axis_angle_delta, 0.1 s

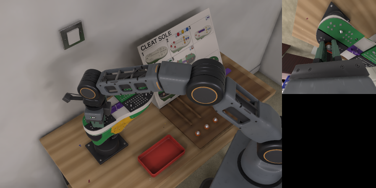R 598 180 227, 0 0 -100, 44 -90 -1, 18. Camera 142 633 1118, 34 -54 -77, -85 -52 -1

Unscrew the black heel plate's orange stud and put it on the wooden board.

position: 0.0 0.0 0.0; rotation: 0.12 -0.21 0.97 2.1; gripper: 0.0
